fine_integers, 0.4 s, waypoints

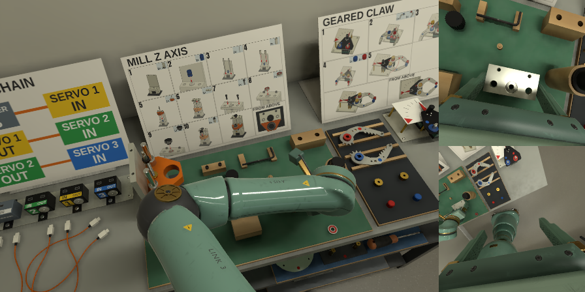R 423 -199 426, 0 0 -100, 0 -100 0, 110. L 464 155 47, 41 9 -91, 21 -98 0, 100. Base. Camera 137 304 737, 58 5 -82, -2 -100 -7
42322,-19874,42622,31415,11,-52,11000,46431,15455,4676,-30084,-3156,-6603,9989,0,0,0

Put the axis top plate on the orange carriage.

42298,-19855,42635,31413,11,-45,11000,47223,24529,14669,-27513,-10000,-5974,8980,0,-8,1
